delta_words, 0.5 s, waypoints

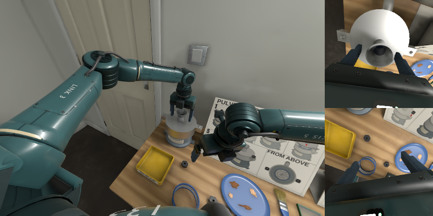R 167 380 223, -3 98 17, 99 1 13, 110. L 95 389 449, 1 100 -1, 88 -1 -47, 85. Base. Camera 563, 0 60 80, 100 0 0

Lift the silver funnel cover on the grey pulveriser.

R left 1 up 3 away 3 cw 1 L right 3 away 7 tipaway 0 B500500500
